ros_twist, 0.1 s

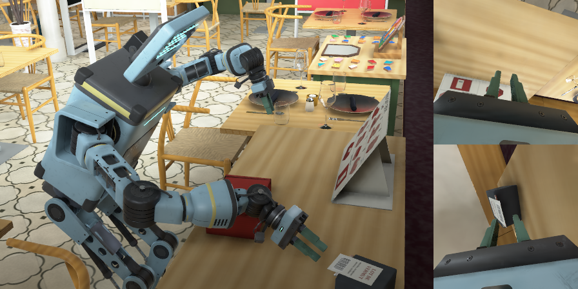R 784 -355 868, 86 -29 -43, -41 13 -90, 32. L 488 363 965, 34 1 -94, -1 100 0, 22. Base. Camera 919 -1490 1692, -30 86 -42, 95 32 -4

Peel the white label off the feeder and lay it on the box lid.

right_twist: {linear: {x: 0.112, y: -0.039, z: -0.011}, angular: {x: 0.00, y: 0.00, z: 0.00}}
right_gripper: {position: 0.032}
left_twist: {linear: {x: 0.000, y: 0.000, z: 0.000}, angular: {x: 0.00, y: 0.00, z: 0.00}}
left_gripper: {position: 0.022}
cmd_vel: {linear: {x: 0.000, y: 0.000}, angular: {z: 0.00}}
